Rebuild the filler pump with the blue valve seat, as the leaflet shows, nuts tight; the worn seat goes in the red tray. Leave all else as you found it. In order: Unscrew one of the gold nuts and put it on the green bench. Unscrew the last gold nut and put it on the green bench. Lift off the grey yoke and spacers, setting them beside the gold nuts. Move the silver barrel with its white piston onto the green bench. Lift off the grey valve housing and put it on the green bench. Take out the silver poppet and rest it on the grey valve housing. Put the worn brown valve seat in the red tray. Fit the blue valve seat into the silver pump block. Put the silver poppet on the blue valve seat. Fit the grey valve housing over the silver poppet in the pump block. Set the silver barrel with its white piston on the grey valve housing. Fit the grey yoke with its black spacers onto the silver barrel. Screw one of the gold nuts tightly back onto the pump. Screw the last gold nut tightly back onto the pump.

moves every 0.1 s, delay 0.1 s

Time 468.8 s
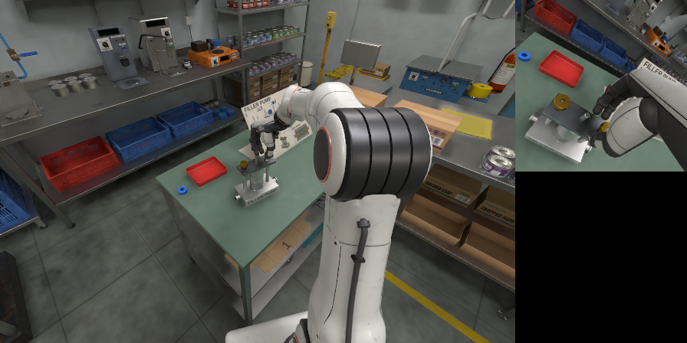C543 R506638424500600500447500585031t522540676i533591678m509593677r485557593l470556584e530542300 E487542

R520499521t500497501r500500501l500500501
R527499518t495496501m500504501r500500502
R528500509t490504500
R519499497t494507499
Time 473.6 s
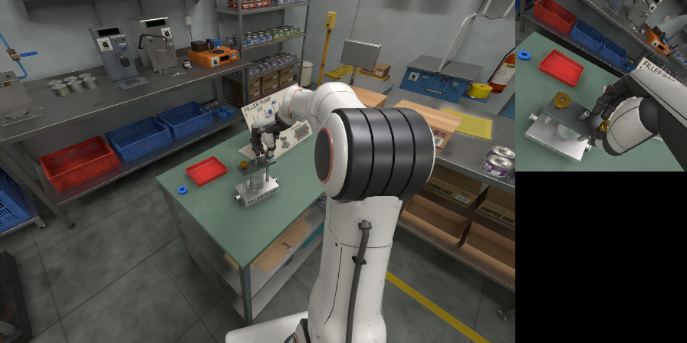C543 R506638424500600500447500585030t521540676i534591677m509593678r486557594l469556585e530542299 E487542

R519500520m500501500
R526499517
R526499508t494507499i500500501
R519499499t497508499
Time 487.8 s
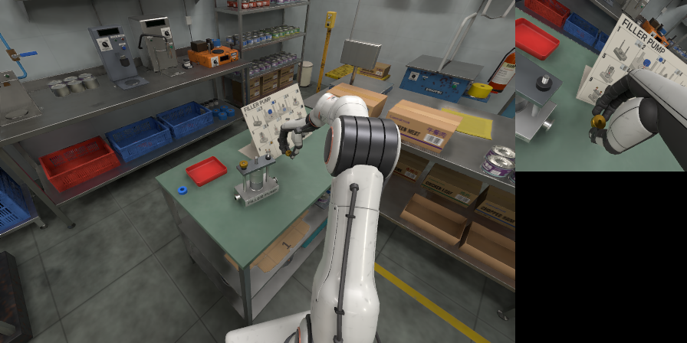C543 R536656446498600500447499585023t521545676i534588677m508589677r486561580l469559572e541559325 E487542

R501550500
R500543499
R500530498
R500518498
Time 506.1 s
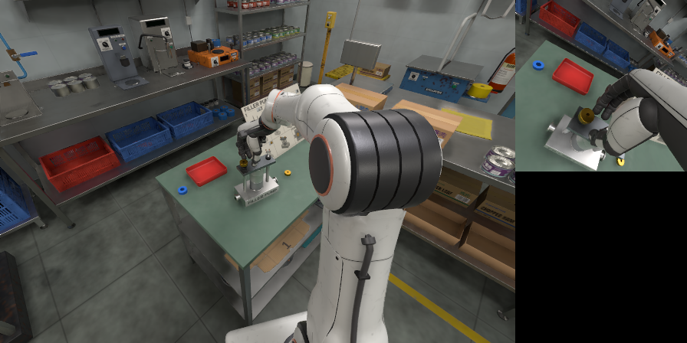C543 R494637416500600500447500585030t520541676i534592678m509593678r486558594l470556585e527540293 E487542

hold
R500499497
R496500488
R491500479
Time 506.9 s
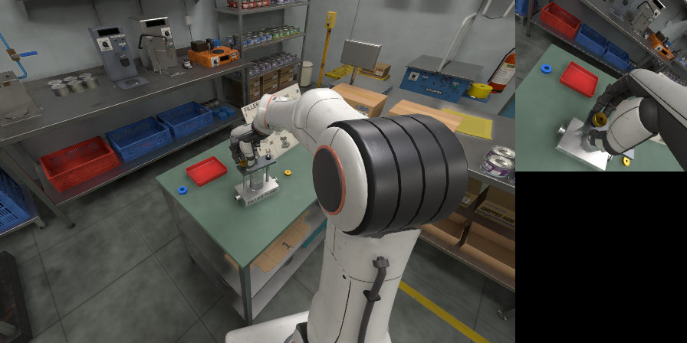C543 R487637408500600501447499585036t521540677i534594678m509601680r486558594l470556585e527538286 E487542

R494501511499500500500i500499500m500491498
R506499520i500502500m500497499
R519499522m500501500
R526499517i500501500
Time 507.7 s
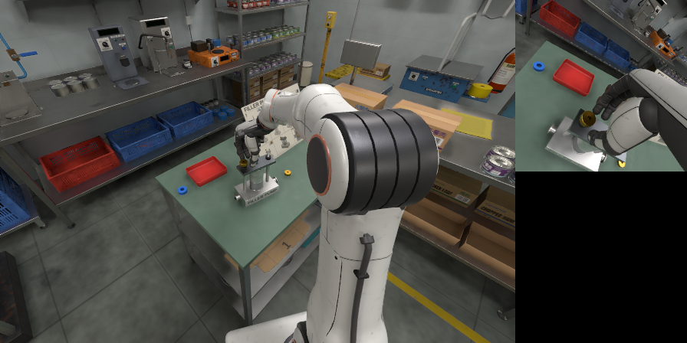C543 R493637415500600500447500585030t521541676i534592678m509592678r486558594l470556585e527540291 E487542

R483499476t501499500
R475501478
R475501487i499489498
R481502497i499496500m501491498
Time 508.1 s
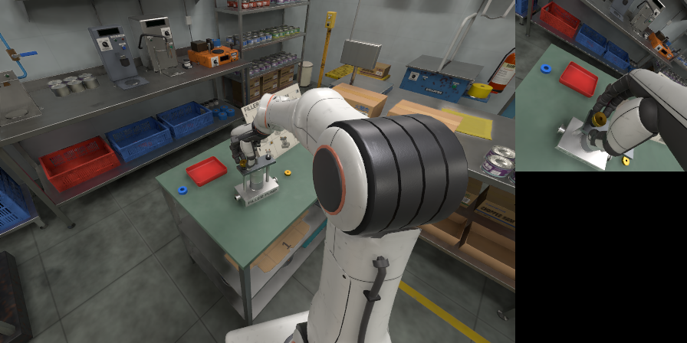C543 R487637408500600501447499585036t521541676i534595678m508601680r486558594l470556585e527538286 E487542

R494501511i500499500m500491498
R506500520i500502500m500497499
R518499521m500501500
R525499518
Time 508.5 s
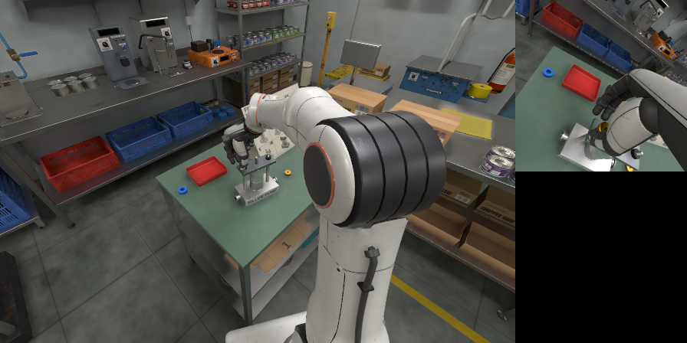C543 R483637412501600500447500585029t522540676i533591678m509591677r486558594l470556585e525539291 E487542

R527498510t496505499
R518499499t498507499
R498499488t499502500
R482500483
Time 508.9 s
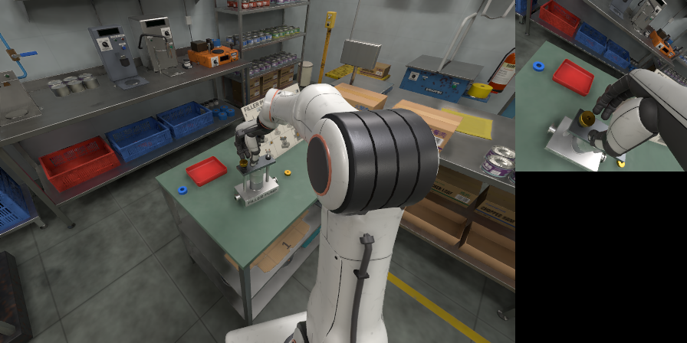C543 R493637415500600500447500585031t521541676i534593678m509593678r486558594l470556585e527540292 E487542

R483500488t501499500
hold
hold
R501499499t500502500i500498500m500498500
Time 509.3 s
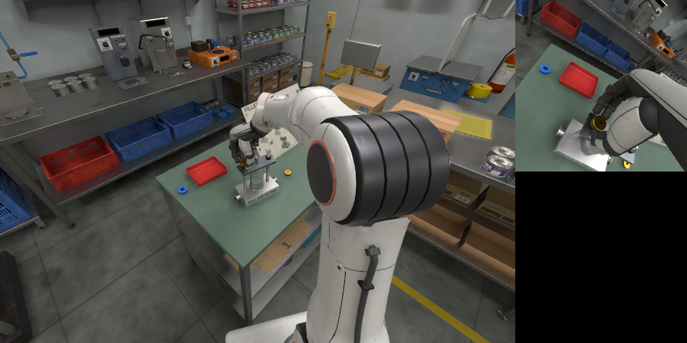C543 R487638411500600500447500585031t521540676i534593678m509593678r486558594l470556585e526539290 E487542

Rt500504500i500496500m500495500
R500498499i500496500
Rt500499500i500496500m499500500
Ri500496500m500501500
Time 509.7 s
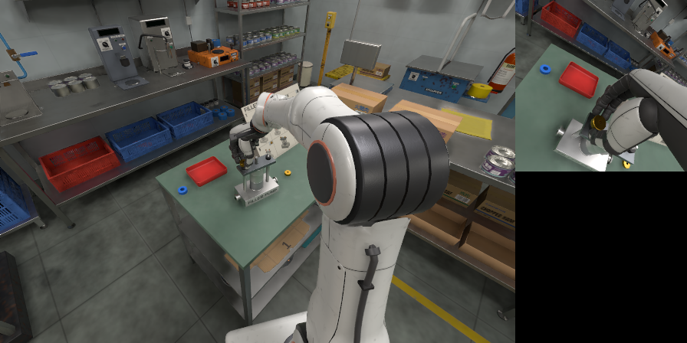C543 R487637411500600500447500585026t521542676i534589678m509590678r486558594l470556585e526539290 E487542

Ri500496500
Rt500503500i500499500m500498500
Rt501508499i499498499m500495499r500500497l501500497
Rt501509498m500495498r500500496
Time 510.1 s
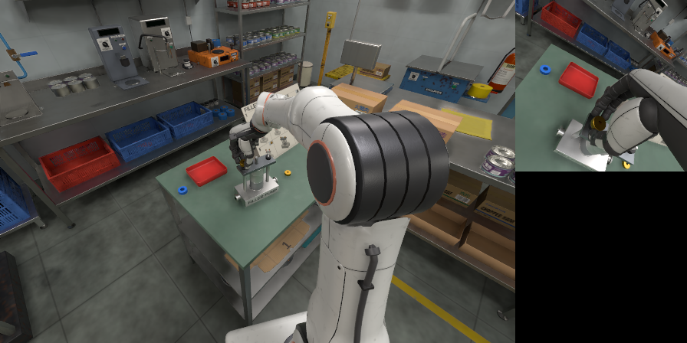C543 R487637411500600500447500585027t521541676i534587678m509591678r486558594l470556585e526539290 E487542

Rt501509498i499496499m500495498r500500496l501501496
R501499499500498500500t501511497i499495498r500500496l501501496
R501499499500489500500i499494498m500494498r500500496
R501499499500480500500t500513497i499493498m500493498r500500496l500501497
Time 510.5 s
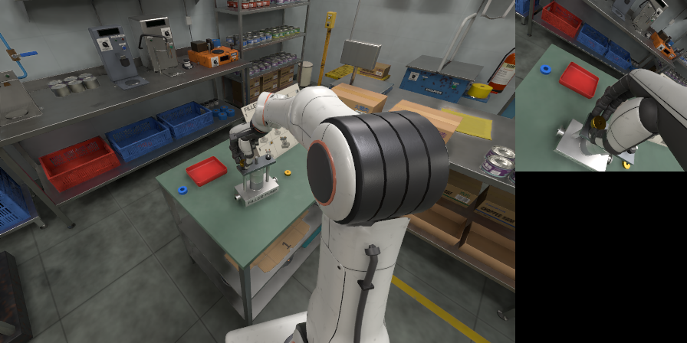C543 R487637411501600500444500583023t522544676i533587678m509590678r486557588l470557579e526539292 E487542

R501498499500476501500t500514496i499492498m499492497r499501496l500501497
R501498499500480501500t501516496m499491497r499501496l500501497
R501497499500486501500t501518495i499492497m499490496r500501496l500501497
R501497499500489501500r500501496l500501497
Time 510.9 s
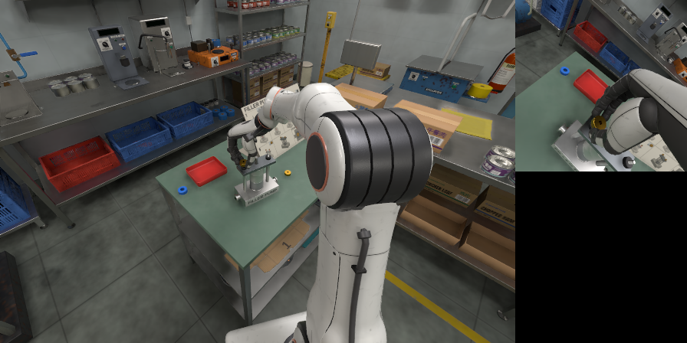C543 R487637411501600500423500564023t521544676i533586678m508589678r486558584l470558576e527541296 E487542

R501497499499491501500l500501497
R501499499499495500500r499502498
R501498499500498500500
hold
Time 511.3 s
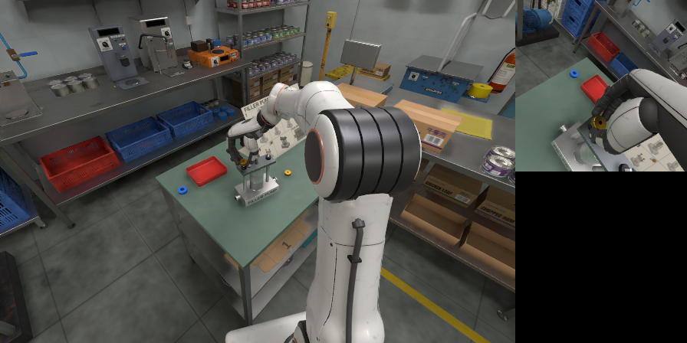C543 R487637411500600500415500553022t521544676i534586677m508589678r486559580l469559572e527542300 E487542

R500499499
R500499499
R500492499
R501482499
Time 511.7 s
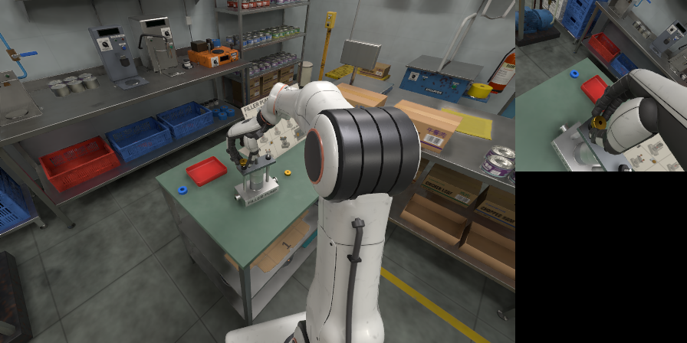C543 R487637411500600500415500553022t521544676i534586677m508589678r485560580l469559572e527543300 E487542

R505469502500501500500
R510463506500502500500
R524477515500504500500
R537498525500507500500
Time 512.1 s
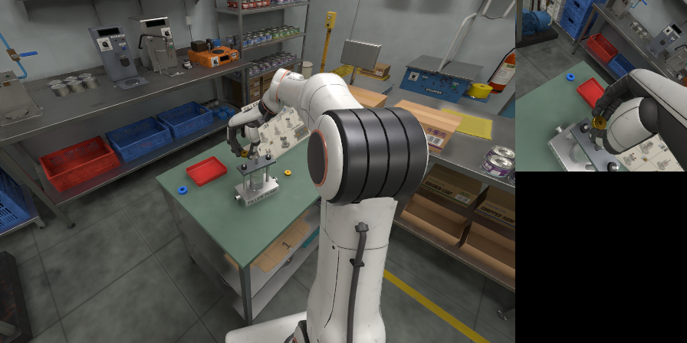C543 R489625413500600500416500554022t521544676i534586677m508589678r485560580l469559572e528542298 E487542

R544511530500509501500
R545513531500509501500
R545512530501508500500
R544512529501508499500
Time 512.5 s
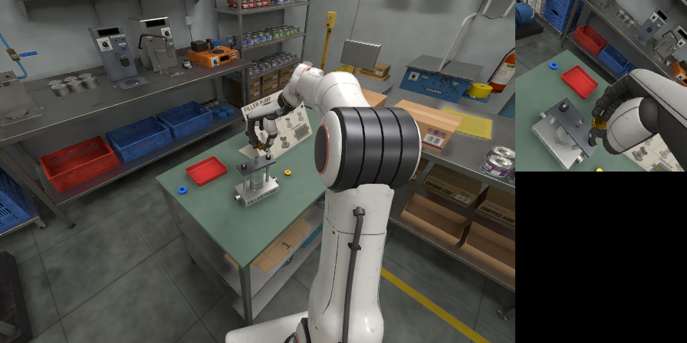C543 R506627424499600499423500564022t521544676i534586677m508589678r485560580l469559572e532546306 E487542

R544512529501509499500
R544513530501509500500
R545513530502509500500
R545513530502509500500
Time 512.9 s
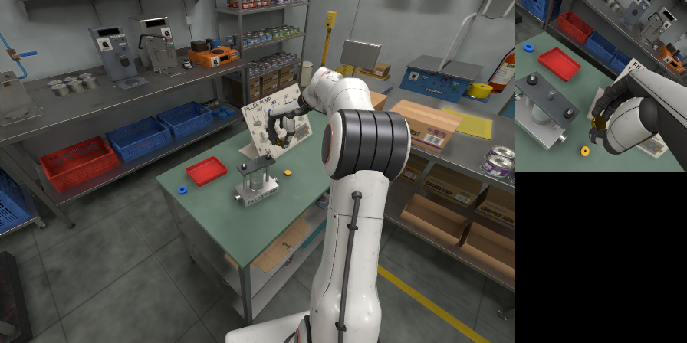C543 R525633438499600500431500573022t521544676i534586677m508589678r485560580l469559572e538552316 E487542

R543514530501509499500
R542517529501509499500
R537527525502508499500
R531536520502507500500
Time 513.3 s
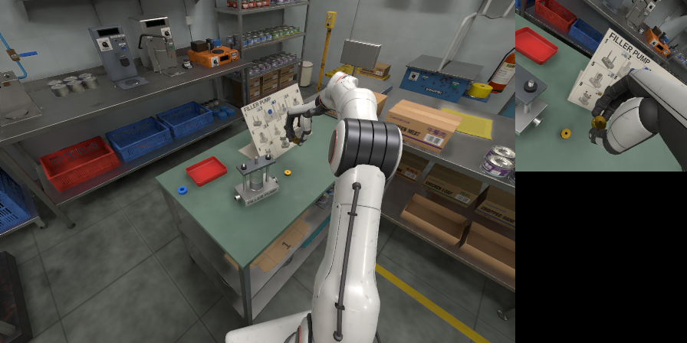C543 R544640450499600500442500581022t521544676i534586677m508589678r485560580l469559572e545562327 E487542

R520545513
R510550507
R503554502
R500554500
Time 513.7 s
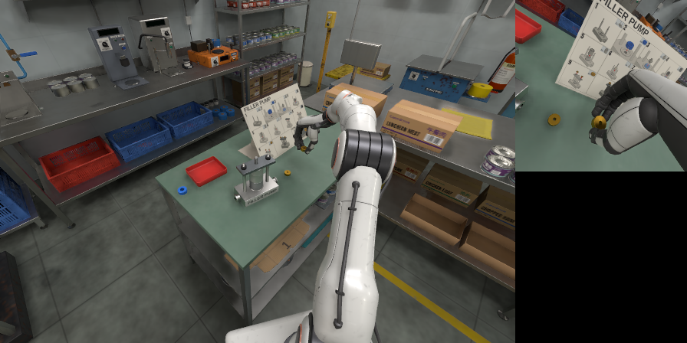C543 R554661457498600500447499585022t521544676i534586677m508589678r485560580l469559572e550574335 E487542

R499547499
R499538498
R499524498
R499514499
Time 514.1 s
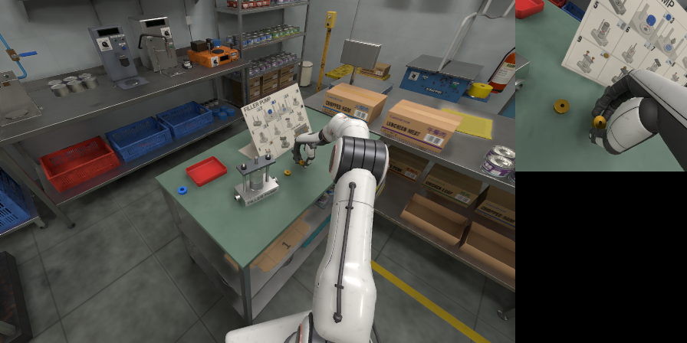C543 R554679457499600501447499585022t521544676i534586677m508589678r485560580l469559572e551579338 E487542

R499505499t500518495i499494499m500490496r500501499
hold
hold
hold
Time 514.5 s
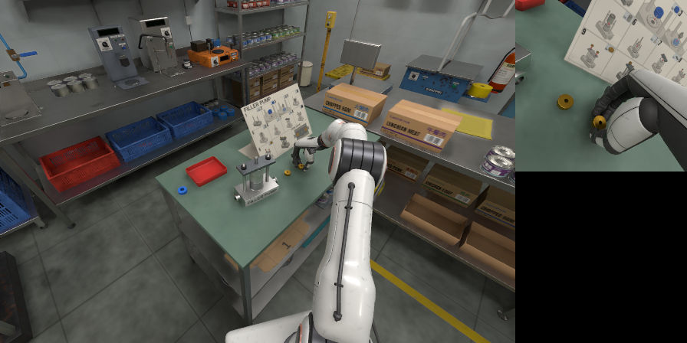C543 R554683457499600501447498585022t521544676i534586678m508589678r486561579l469559572e551580339 E487542

Rt500510498i499496499m500494498
R500498499t500501500i500499500m500499500
Rt500499500i500501500m500501500
Rt500499500i500502500m500502500
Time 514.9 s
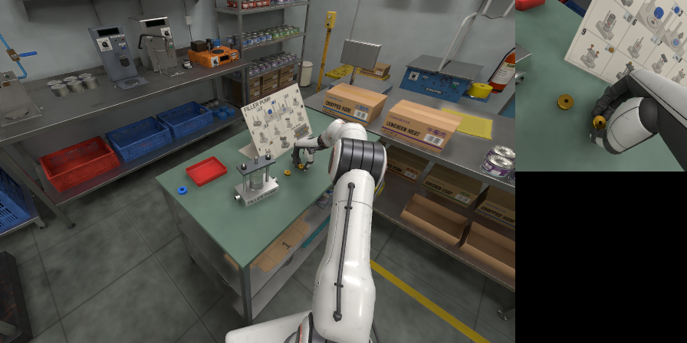C543 R554683457499600501447498585024t521543677i534586678m508590679r486561579l469559572e551580339 E487542

Rt500499500i500503500
Rt500498500i500503500m500502500
Rt500492500i500509500m500507500r500499502l500499502
R500498499t501492500i500509500r500497509l501497508
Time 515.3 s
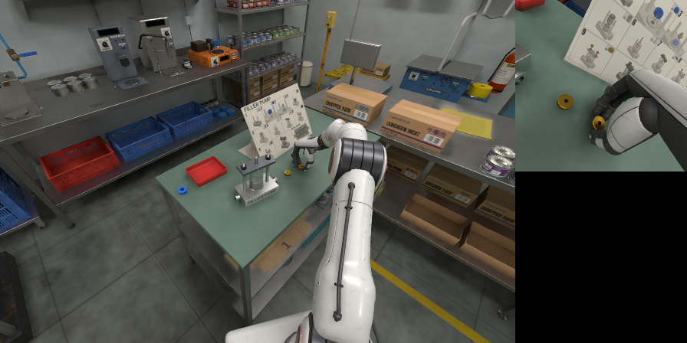C543 R554683457499600501447498585028t521541677i534589678m508592679r486561579l469559572e551580339 E487542

R499496499i500507500m500505499r500499507l500498506
R499490499t501500500i500502500m500500499r500499504
R500480499t500496500i500505500m500505500r500500503l501498504
R499469498t500490500i500510500m500511500l502498504
